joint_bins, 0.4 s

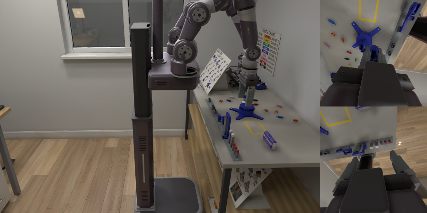R joints 8 19 22 124 0 16 -8, 344 -230 257, 0 0 -100, 0 -100 0, 94. L joints -14 30 31 88 4 30 -79, 452 85 228, 0 -3 -100, -100 0 0, 21. Torso joints 860. Base. Camera -69 -1304 725, 1 91 -42, 100 -2 -1

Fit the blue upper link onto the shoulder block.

128 128 128 128 128 128 128 255 133 150 113 98 131 150 121 1 128 128 128 128
